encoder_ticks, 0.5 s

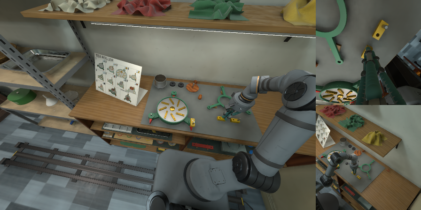R joints 72 -63 24 109 -15 55 -5, 447 -207 48, 0 0 -100, -32 -95 0, 9. Torso joints 691. Base. Camera 12 182 676, 58 11 -81, 18 -98 0
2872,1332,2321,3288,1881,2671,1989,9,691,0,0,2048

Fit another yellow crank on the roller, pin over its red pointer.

2845,1339,2289,3272,1864,2728,2029,0,691,0,0,2048
